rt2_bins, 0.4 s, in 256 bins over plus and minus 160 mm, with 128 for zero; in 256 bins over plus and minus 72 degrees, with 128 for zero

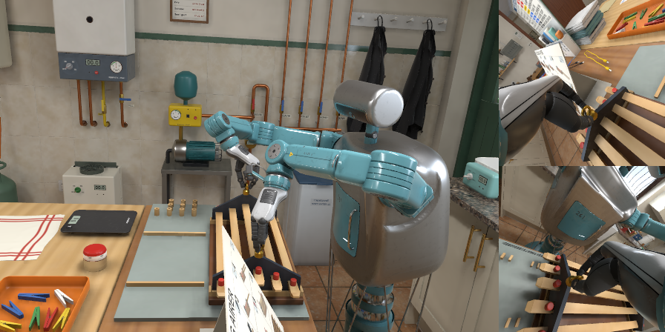R 466 -95 1033, 0 1 -100, -87 49 1, 2, tips 15 34 124, 16 59 125, 6 44 74. L 499 303 1032, 0 0 -100, -45 -89 0, 9, tips 15 -30 124, 15 -63 126, 6 -44 74. Base. Camera 699 1169 1516, -18 -93 -31, -98 17 6

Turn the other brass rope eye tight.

0 128 128 128 128 128 128 255 130 143 122 131 114 122 128 128 126 128 128 128 128 128 128 255 129 118 125 129 137 124 129 128 127 128 128 128
